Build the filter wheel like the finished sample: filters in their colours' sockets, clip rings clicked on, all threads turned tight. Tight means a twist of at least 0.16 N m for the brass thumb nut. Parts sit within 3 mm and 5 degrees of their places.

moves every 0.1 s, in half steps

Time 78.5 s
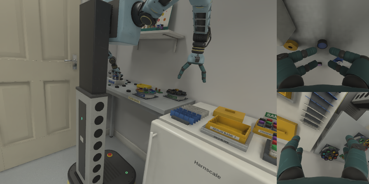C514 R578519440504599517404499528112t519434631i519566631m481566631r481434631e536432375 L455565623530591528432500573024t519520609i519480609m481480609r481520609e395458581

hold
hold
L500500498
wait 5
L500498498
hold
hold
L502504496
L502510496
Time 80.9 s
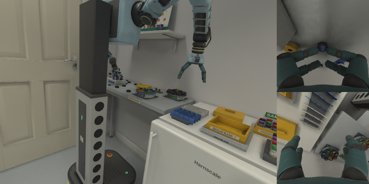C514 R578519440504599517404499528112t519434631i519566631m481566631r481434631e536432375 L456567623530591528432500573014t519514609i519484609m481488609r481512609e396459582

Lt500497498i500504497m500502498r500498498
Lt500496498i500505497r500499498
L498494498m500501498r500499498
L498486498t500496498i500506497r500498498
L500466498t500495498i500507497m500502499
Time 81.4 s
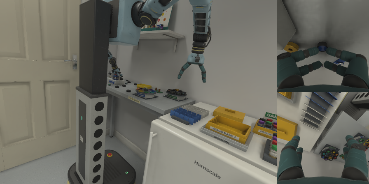C514 R578519440504599517404499528112t519434631i519566631m481566631r481434631e536432375 L456566622530591528432500573013t519514609i519484609m481490607r481510606e396459582

L500444498
L507416491500504500500
L516392481500510500500
L535384459500520500500t500495497i500509494m500501499r500498499
L557394435498528500500t500495496i500510493m500502498r500497499
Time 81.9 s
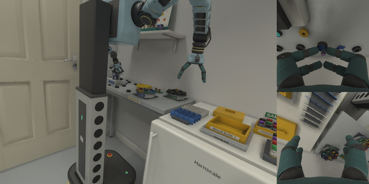C514 R578519440504599517404499528112t519434631i519566631m481566631r481434631e536432375 L459549619531591527436500577013t519513609i519484610m481491606r481508605e389452578

L573418414498534500500t500494496i500511492m500503498r500497498
L586442397498536500500t500493495i500512491m500504498r500497498
L591462388500536500500t500492495i500514491m500504498r500496498
L593476382500536500500i500514490m500504498r500496498
L592484378500534500500t500491494i500515489
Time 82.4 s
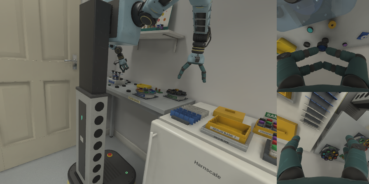C514 R578519440504599517404499528112t519434631i519566631m481566631r481434631e536432375 L475540599536592519455499589013t519513609i519484610m481494605r481506605e389451579

L590490376498534500500t500493496i500512492m500501500r500499500
L590494376498532500500t500495498i500509495m500498502r500502502e563532535
L588498376500532500500m500498501
L588500376500530500500
L586500375500530500500i500509494
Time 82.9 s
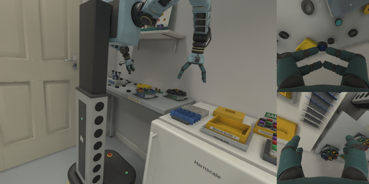C514 R578519440504599517404499528112t519434631i519566631m481566631r481434631e535432375 L493539575538592511475499597013t519513610i519484610m481492606r481508606e401458585

L586502375500530500500
L586504375500530498500
L586506373500528498500
L586506373500528498500m500501500r500499499
L584508373500526498500t500494496i500510493m500501499e630548491
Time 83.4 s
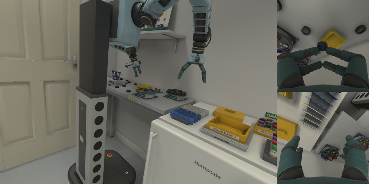C514 R578519440504599517404499528112t519434631i519566631m481566631r481434631e535432375 L510540551540592503494499600013t519513610i519484610m481492606r481507606e423468588

L584510373498526498500m500502499
L582512373498526498500t500493495i500512492m500503498r500498498
L580514373500526498500i500513491m500503498r500497498
L580516373500526498500t500492494i500514490m500504497r500496497
L578520373500526498500t500491494i500515489m500504497r500495497
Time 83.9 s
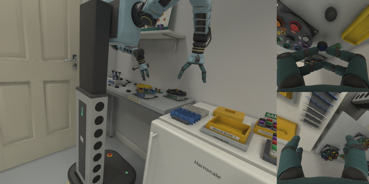C514 R578519440504599517404499528112t519434631i519566631m481566631r481434631e535432375 L526543526540592496511499599013t519513610i519484610m481494605r481506605e448477582

L576522375500524498500
L571526382500522498500r500496497
L563528392500520498500
L555532407498518498500
L544532424498514498500
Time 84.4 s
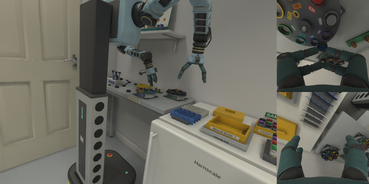C514 R578519439504599517404499528112t519434631i519566631m481566631r481434631e535432375 L539549505539592491524499597013t519513610i519484610m481494605r481506605e467483568

L531534443498510498500
L521532460500508498500
L510526477
L503518488
L500510496t500492494i500513490m500502498r500498498
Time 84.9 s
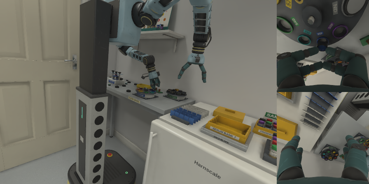C514 R578519440504599517404499528112t519434631i519566631m481566631r481434631e535432375 L543554498539591489529499596013t519513610i519484610m481494605r481506605e472486560

Lt500495497i500510494m500499501r500501501
Li500509494m500498501r500502501
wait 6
L496500502
hold
hold
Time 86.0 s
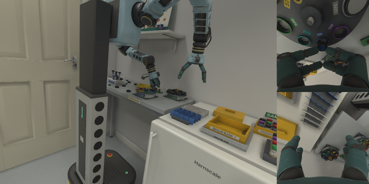C514 R578519440504599517404499528112t519434631i519566631m481566631r481434631e535432375 L543555498540591489529499596013t519513610i519484610m481492606r481508606e471486560

hold
L496502502
L496506504
L496510504
L496512502
L496512502
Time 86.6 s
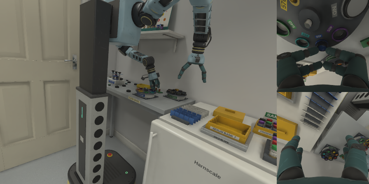C514 R578519440504599517404499528112t519434631i519566631m481566631r481434631e535432375 L543556499539591489529499596013t519513610i519484610m481492606r481508606e471487560

L498512500
L498514500m500501500
L500516500i500511492m500502499r500498499
Lt500494496i500512491m500503498r500497498
Lt500493495i500513491r500496497
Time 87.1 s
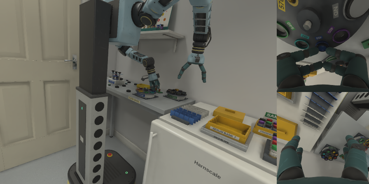C514 R578519439504598517404499528112t519434631i519566631m481566631r481434631e535432375 L543557499539591489529500596013t519513609i519484609m481493605r481507605e471487559

L498504502t500492495i500514491m500504497r500496497
L496500502t500491495m500505497r500496497
hold
hold
Lt500491494
hold
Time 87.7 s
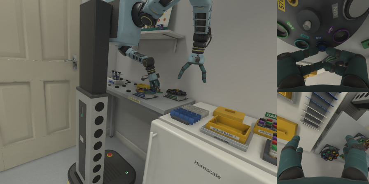C514 R578519440504599517404499528112t519434631i519566631m481566631r481434631e535432375 L543557499539591489528500596013t519513609i519484609m481494605r481506605e471487559

hold
L498500500t500495498i500508496m500502499r500498499
L496494500500500500500t500500501i500499500m500500499r500499500
L494480502t500502500i500498500m500498500r500502500
L487462507500498500500t500505500i500495500m500496500r500504500
L460452521500488498500t500507499i500493500m500490501r500510501e479482538
L429452536500478498500i500498500m500490503r500511503
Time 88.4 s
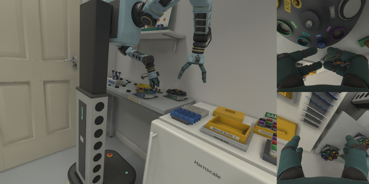C514 R578519440504599517404499528112t519434631i519566631m481566631r481434631e535432375 L542554499539591489528500596019t519516610i519481609m481491605r481509605e470486562

L395470547500468498500m500491503
L374492550498460498500r500506502
L360512552500456500500m500497502
L354522550500452500500m500498501r500502501
L351528548500452500500
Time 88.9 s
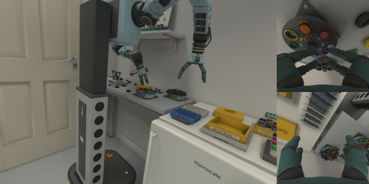C514 R578519440504599517404499528112t519434631i519566631m481566631r481434631e535432375 L519551510542591499503500600024t519520609i519480609m481481609r481519608e454487572

L351532548500452500500
L352532550500452500500
L354532554500454500500
L354532558500454500500e377486516
L357530564500456500500
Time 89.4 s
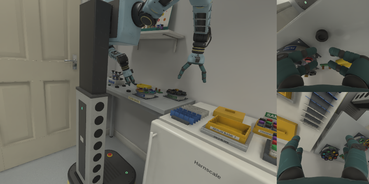C514 R578519440504598517404499528112t519434631i519566631m481566631r481434631e535432375 L492557520541591512472500596024t519520609i519480609m481480609r481520609e429489577

L361526569500456502500
L366524575500458502500
L370522585500460502500
L377520592500462502500
L387518595500466502500
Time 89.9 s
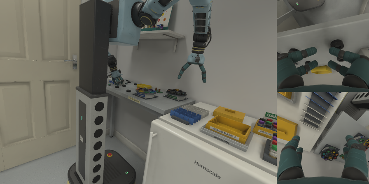C514 R578519440504598517404499528112t519434631i519566631m481566631r481434631e535432375 L466562536535591522447500585024t519520609i519480609m481480609r481520609e406479579

L399514596500472502500
L415512591500476502500
L433510586500482500500
L450510572500486500500
L463508561500490500500
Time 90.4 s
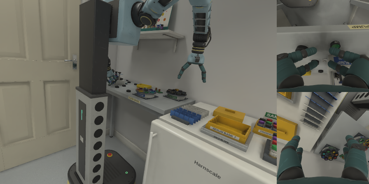C514 R578519440504599517404499528112t519434631i519566631m481566631r481434631e535432375 L450565553531591527434500575024t519520609i519480609m481480609r481520609e391464577

L476508544500492500500
L484508529
hold
hold
hold
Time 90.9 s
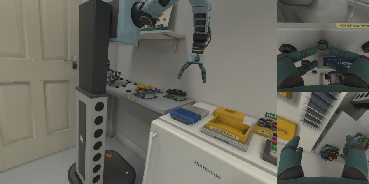C514 R578519440504599517404499528112t519434631i519566631m481566631r481434631e535432375 L447566559530591528431500573024t519520609i519480609m481480609r481520609e389461577

L498500500
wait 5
L500500498
hold
hold
L500500500
hold
hold
L502506500
L502510498
L502512498
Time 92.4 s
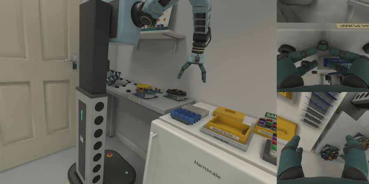C514 R578519440504599517404499528112t519434631i519566631m481566631r481434631e535432375 L448567559530591528431500573024t519520609i519480609m481480609r481520609e390462577

hold
hold
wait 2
Lt500490500i500510500m500505500r500495500
hold
Lt500495500i500505500r500495500
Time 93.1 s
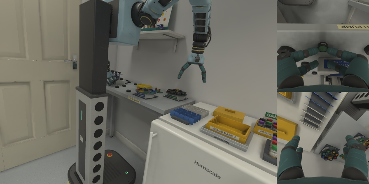C514 R578519440504599517404499528112t519434631i519566631m481566631r481434631e535432375 L448568559530591528431500573013t519514610i519484610m481483609r481517609e390462577

Lt500502499i500499499m500505500r500495500
Lm500505500r500495500
Lt500500499i500501499m500503500r500498500
Lt500496499i500506498m500502498r500497498
Li500506498
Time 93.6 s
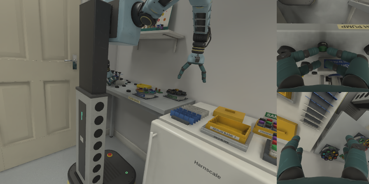C514 R578519440504599517404499528112t519434631i519566631m481566631r481434631e535432375 L448568559530591528431500573014t519515608i519485609m481488609r481512609e390462577

L500498496t500496499
L503494490502502500500t500496498i500506497m500501499
L512488475502504500500t500495498i500507496m500502499r500498499
L523482456502506500500t500495497i500508495r500498498e519518509
L540476430500510500500i500509495m500503499r500498498
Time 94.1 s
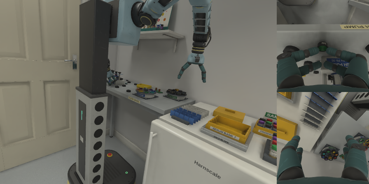C514 R578519440504599517404499528112t519434631i519566631m481566631r481434631e535432375 L449566556530591528432500574013t519514609i519485610m481490607r481509607e391464577

L561470409500516500500i500508495m500501499r500499499
L578468393500520500500
L591468390500524498500
L600468392500526498500e602590500
L606470395500528498500
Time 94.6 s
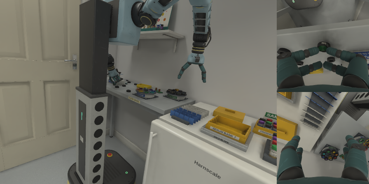C514 R578519440504599517404499528112t519434631i519566631m481566631r481434631e535432375 L464561537534591524442500582013t519514609i519485610m481491606r481508606e404477579

L612470399500528498500
L617470404500530500500
L619470408500530500500
L621470412500530500500
L623470414498530498500e631540459
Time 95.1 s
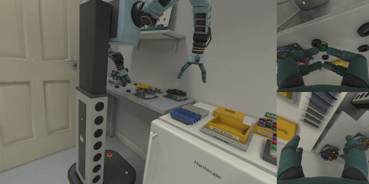C514 R578519440504599517404499528112t519434631i519566631m481566631r481434631e536432375 L486555518538591518459499591013t519514609i519485610m481491606r481508606e428492574

L624470416498530498500
L624470416498532500500t500494497i500510494m500501500r500499500
L624472416500532500500t500493496i500511493m500502499r500498499
L620476416500530500500t500492495i500512492m500503498r500497498
L612480417498528500500t500492494i500513490m500504497r500496497
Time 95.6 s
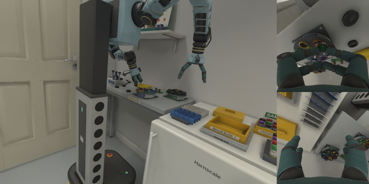C514 R578519440504599517404499528112t519434631i519566631m481566631r481434631e536432375 L511550502540591510478499598013t519514609i519485610m481493605r481507605e452497564

L598490420498526500500t500491494i500514490m500504497r500496497
L584500427498522500500
L565514439498518498500
L544526454498512498500
L526530470500508498500
